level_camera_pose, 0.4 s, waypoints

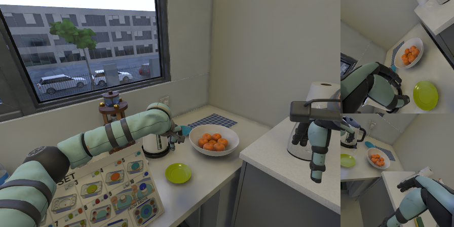R 238 209 231, 0 100 0, 38 0 93, 81, tips 13 -10 103, 18 89 104, 3 90 105. L 2 377 510, -2 99 11, -44 9 -89, 30, tips 13 -18 104, 18 -61 105, 3 -60 105. Base. Camera 1394, -2 43 90, 100 5 0
R559552308500600500538500593081t500500500i500500500m500500500 L500594377498599511456509411030t500500500i500500500m500500500 B500500500

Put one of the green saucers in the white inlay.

L500634385502598522482522404030
